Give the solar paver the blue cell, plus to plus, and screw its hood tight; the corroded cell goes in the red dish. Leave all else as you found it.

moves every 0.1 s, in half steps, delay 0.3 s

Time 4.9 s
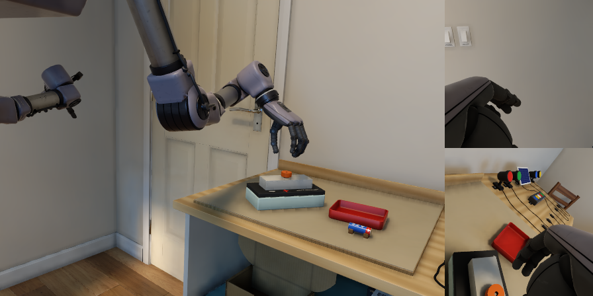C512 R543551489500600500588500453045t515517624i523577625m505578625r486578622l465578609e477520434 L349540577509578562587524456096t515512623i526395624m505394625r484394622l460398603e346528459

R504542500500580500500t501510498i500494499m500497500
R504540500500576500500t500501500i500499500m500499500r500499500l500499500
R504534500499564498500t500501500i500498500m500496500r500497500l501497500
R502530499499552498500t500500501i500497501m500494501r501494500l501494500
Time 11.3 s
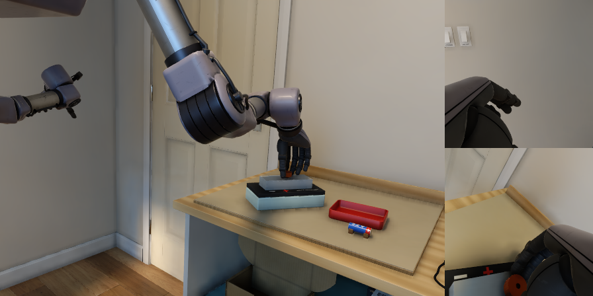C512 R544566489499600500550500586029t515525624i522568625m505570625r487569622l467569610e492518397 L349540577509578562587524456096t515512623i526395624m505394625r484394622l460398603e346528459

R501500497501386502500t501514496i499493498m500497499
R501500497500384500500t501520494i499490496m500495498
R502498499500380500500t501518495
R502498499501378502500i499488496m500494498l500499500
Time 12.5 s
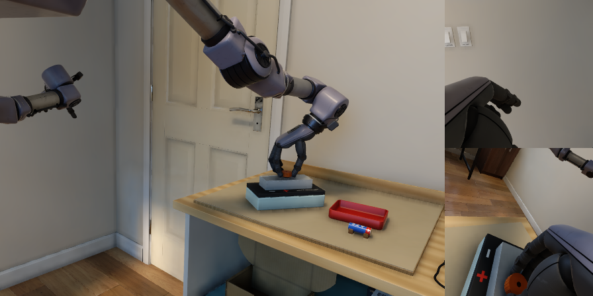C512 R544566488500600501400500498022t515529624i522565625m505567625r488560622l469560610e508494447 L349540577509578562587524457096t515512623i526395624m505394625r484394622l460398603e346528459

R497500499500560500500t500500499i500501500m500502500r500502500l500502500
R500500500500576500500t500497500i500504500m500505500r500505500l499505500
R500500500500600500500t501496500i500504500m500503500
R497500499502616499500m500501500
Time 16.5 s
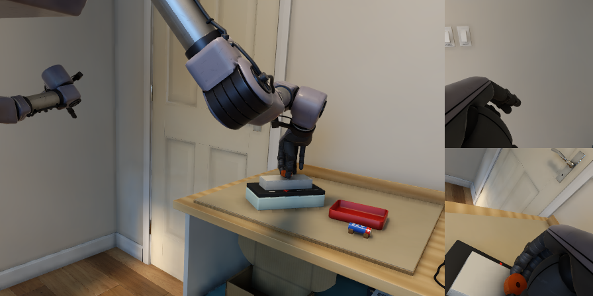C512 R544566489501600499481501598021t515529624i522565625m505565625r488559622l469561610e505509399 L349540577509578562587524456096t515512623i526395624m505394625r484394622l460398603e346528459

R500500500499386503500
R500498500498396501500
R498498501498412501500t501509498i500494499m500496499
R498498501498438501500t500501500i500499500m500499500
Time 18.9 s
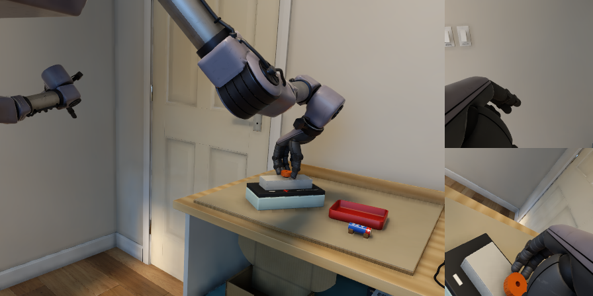C512 R544566488501600498455502589035t514522624i523572625m505572626r487572622l467573610e507508406 L349540577509578562587524456096t515512623i526395624m505394625r484394622l460398603e346528459

R500500504501618497500
R501498504501622497500
R501498502501624497500
R503500501499624496500
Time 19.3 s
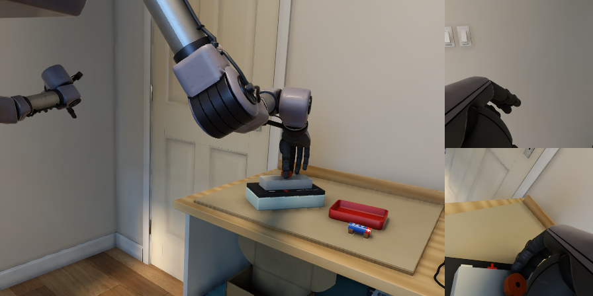C512 R544566489499600499536501593035t514522624i523572625m505572626r487572622l467573610e495515396 L349540577509578562587524456096t515512623i526395624m505394625r484394622l460398603e346528459

R503500501499624496500
R501498502499622498500
R501498502497622499500
R503498501497624499500
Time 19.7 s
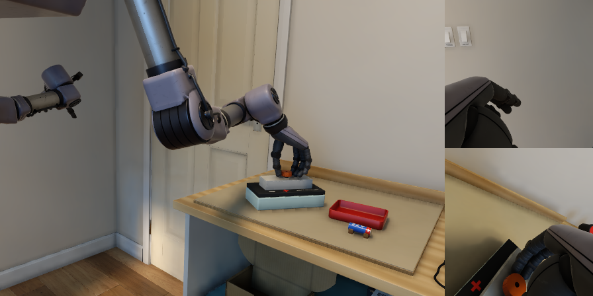C512 R544566489499600500595501531035t514522624i523572625m505572626r487572622l467573610e478524411 L349540577509578562587524457096t515512623i526395624m505394625r484394622l460398603e346528459

R503498501497624499500
R502498499497618499500t500502500i500499500m500498499r500498500l500499500
R500496500496588500500t500506500i500495500m500494499r500494500l501496500
R500496500496546501500t500509500i499492500m500491500r501491500l502492500
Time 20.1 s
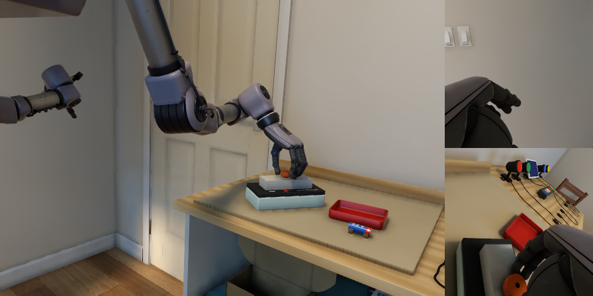C512 R544566489499600502583501445035t514522624i523572625m505572626r487572622l467573610e476520435 L349540577509578562587524457096t515512623i526395624m505394625r484394622l460398603e346528459

R499500498498478501500t500505500i499493500m500493500r501494500l502490500
R499502498500416500500t500499500i500495500m500498500r501494500l501495500
R497504499500384500500t501504499i500499500r500496500l501496500
R498502501500380500500t501513497i500497499m500498499
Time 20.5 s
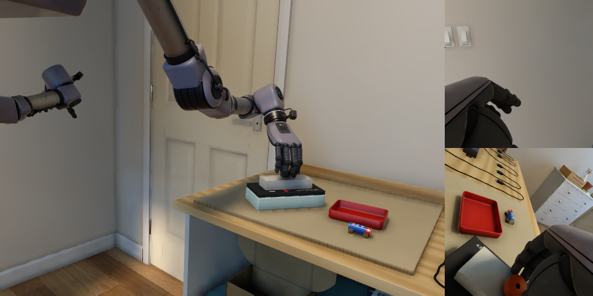C512 R544565489500600500535500406026t515527624i522567625m505567625r487567622l467569610e483510450 L349540577509578562587524457096t515512623i526395624m505394625r484394622l460398603e346528459

R498500501500376500500t502520494i499493497m500496498
R500498500502378499500t501519494i499491497m500495498
R502498499502376499500t501518495i499490497m500494498r500499500l500499500
R502498499502376499500m500493498
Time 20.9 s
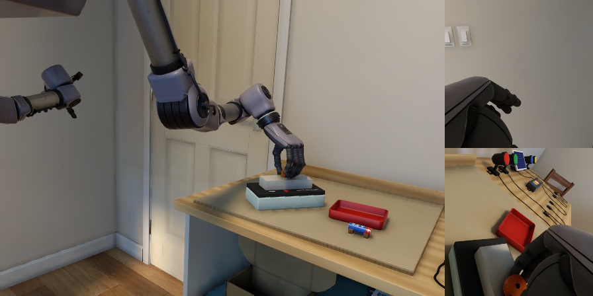C512 R544566489499600500588501453023t515527624i522565626m505565625r488561622l469562610e476521433 L349540577509578562587524456096t515512623i526395624m505394625r484394622l460398603e346528459

R502498499502378499500
R502498499503378501500m500494498
R502498499501380502500
R502498499501382502500
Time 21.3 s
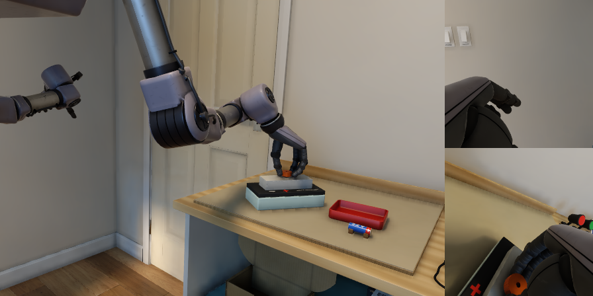C512 R544566489500600499592501540021t515529624i522565625m505565625r488560622l469561610e479524410 L349540577509578562587524456096t515512623i526395624m505394625r484394622l460398603e346528459

R502500499503384501500
R502498499503388501500
R502498499501386502500
R502500499501382502500
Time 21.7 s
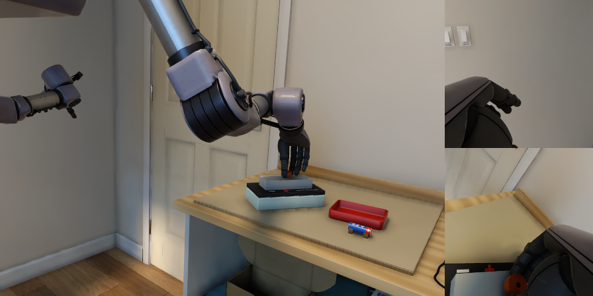C512 R544566489500600498528501596021t515529624i522565625m505565625r488559622l469560610e496515396 L349540577509578562587524456096t515512623i526395624m505394625r484394622l460398603e346528459

R502498499501378504500
R503498501499376503500
R503498501499382503500
R500498500498394501500
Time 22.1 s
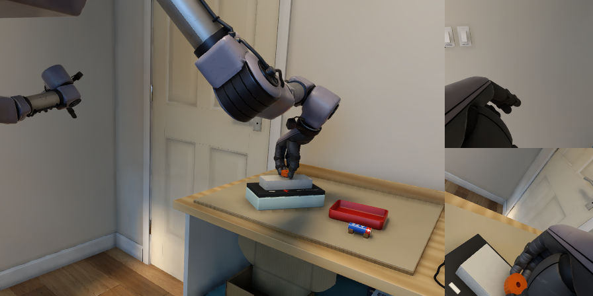C512 R544566488501600500448501586021t515529624i522565625m505565625r488559622l469560610e508507407 L349540577509578562587524457096t515512623i526395624m505394625r484394622l460398603e346528459

R498498501498406501500t501512497i499492498m500495499
R498498501498430501500t500503499i500498499m500498499
R498498501496464501500t500499500i500501500m500500499
R498498501497512499500m500501500r500501500l500501500
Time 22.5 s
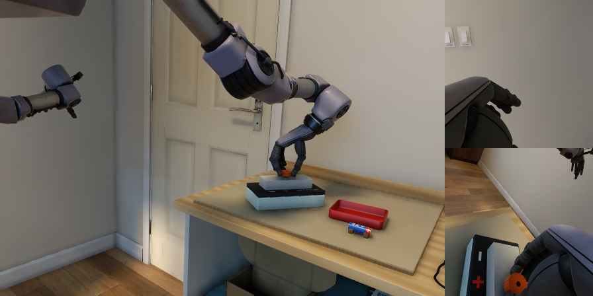C512 R544566488501600501402500518021t515530624i522566625m505566625r488559622l469560610e508499439 L349540577509578562587524457096t515512623i526395624m505394625r484394622l460398603e346528459

R498498501497550499500t500500499i500501500m500501500r500502500l500502500
R498502494500566500500t500499500i500501500m500502501
R500502500500584500500t501498500i500503500m500504500r500504500l499504500
R500500500500606500500t501495500i500505500m500505500r499507500l499507500
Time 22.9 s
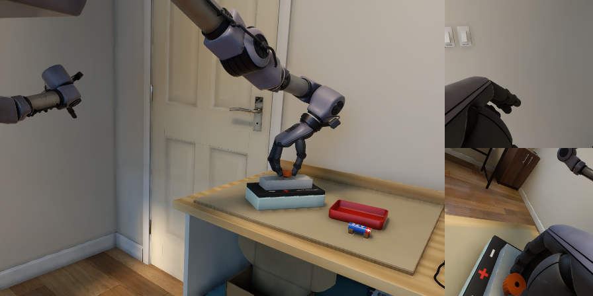C512 R544565489500600501400500492025t515527624i522568626m505566625r488560622l469561610e508491451 L349540577509578562587524457096t515512623i526395624m505394625r484394622l460398603e346528459

R497500499503618501500i500503500r499510500l498508500
R497498499503624501500t500497500m500501500l498507500
R496498501503622501500
R497498503504616500500
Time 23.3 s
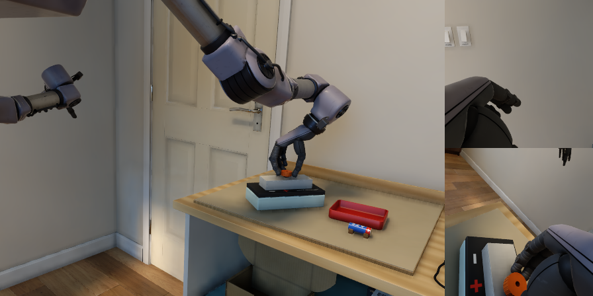C512 R544566489501600499413502550030t515525624i523570625m505570625r488564622l468565610e509503427 L349540577509578562587524456096t515512623i526395624m505394625r484394622l460398603e346528459

R497500503504612500500
R497500503504612499500
R500498504503618497500
R501498504501622497500
